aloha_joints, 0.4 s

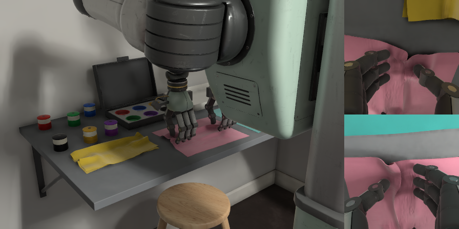R joints 103 45 -121 118 -66 -2 -19, 447 -229 24, 0 0 -100, -100 2 0, 38, tips 0 -29 144, 23 27 147, 0 27 146, -23 27 147. L joints 98 -1 -113 93 -66 7 3, 457 -59 24, 0 -1 -100, 100 -1 0, 37, tips 0 28 145, 23 -27 146, 0 -27 147, -23 -27 146. Torso joints 689. Base. Camera -349 582 479, 74 -57 -35, -61 -79 -1
[1.718, -0.010, -1.981, 1.630, -1.144, 0.121, 0.053, 0.30, 0.000, 0.028, 0.145, 0.023, -0.027, 0.146, 0.000, -0.027, 0.147, -0.023, -0.027, 0.146, 1.798, 0.785, -2.119, 2.057, -1.151, -0.036, -0.334, 0.30, 0.000, -0.029, 0.144, 0.023, 0.027, 0.147, 0.000, 0.027, 0.146, -0.023, 0.027, 0.147, 0.689, 0.000, 0.000, 0.000]

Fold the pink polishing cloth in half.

[1.706, -0.014, -1.990, 1.617, -1.136, 0.114, 0.046, 0.30, 0.000, 0.028, 0.144, 0.023, -0.027, 0.147, 0.000, -0.027, 0.147, -0.023, -0.027, 0.146, 1.783, 0.781, -2.122, 2.046, -1.141, -0.046, -0.342, 0.30, 0.000, -0.028, 0.145, 0.023, 0.027, 0.147, 0.000, 0.028, 0.147, -0.023, 0.027, 0.147, 0.689, 0.000, 0.000, 0.000]
